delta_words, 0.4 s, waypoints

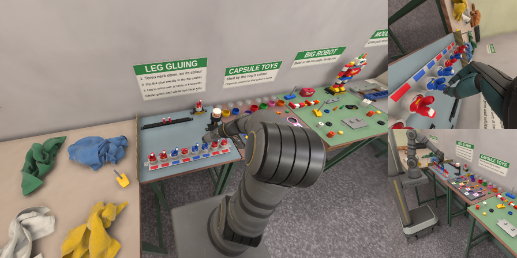R 65 548 417, -10 88 46, -97 0 -23, 0, tips 13 31 105, 13 50 106, 6 37 57. Base. Head -15 48. Camera 1443, 0 74 67, 100 0 0

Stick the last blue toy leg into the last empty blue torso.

R down 7 away 1 open 1t501506499i501494499m500500500 B500500500
